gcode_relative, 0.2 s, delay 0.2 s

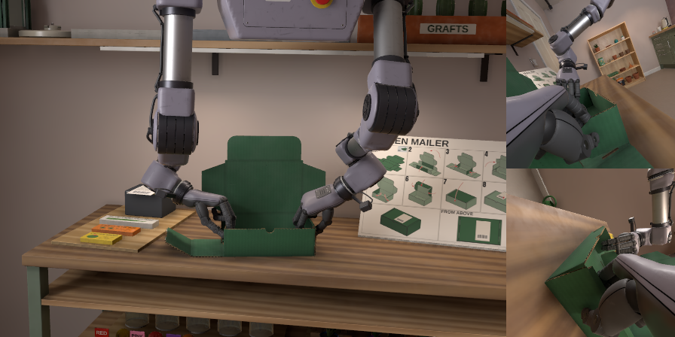R 176 -109 41, 42 8 -90, 0 100 9, 6, tips 14 38 122, 22 60 124, 5 59 123, -11 40 60, -27 38 55. L 176 112 44, -32 -36 -88, 16 89 -42, 0, tips 17 -47 121, 21 -58 126, 5 -55 128, -12 -43 56, -28 -41 51. Base. Camera -1402 272 495, 97 -14 -18, -14 -99 2

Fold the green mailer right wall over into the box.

T1 G91 G1 X-0.3 Y-0.5 Z-4.8 A0.5 B0.3 C-0.4 S0.0
T1 M100 (little) 0.0 0.8 -1.0
